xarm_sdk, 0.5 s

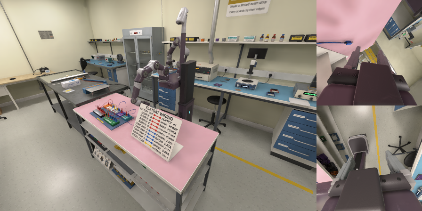R 309 -272 312, 0 0 -100, 0 -100 0, 94. L -72 514 102, -75 -42 -51, -1 -76 64, 52. Base. Camera -843 1335 773, 58 -67 -47, -77 -64 -3
right.set_servo_cartesian([308.7, -272.5, 311.8, -180.0, 0.0, 0.0])
right.set_gripper_position(850)
left.set_servo_cartesian([-72.1, 514.1, 101.7, 128.3, 34.8, -36.3])
left.set_gripper_position(469)
base.move(0.0, 0.0, 0.0)

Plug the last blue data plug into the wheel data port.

right.set_servo_cartesian([308.5, -272.6, 311.8, -180.1, 0.1, 0.0])
left.set_servo_cartesian([-130.5, 561.5, 84.7, 171.2, 55.8, 26.6])
base.move(0.1, 0.0, 0.0)
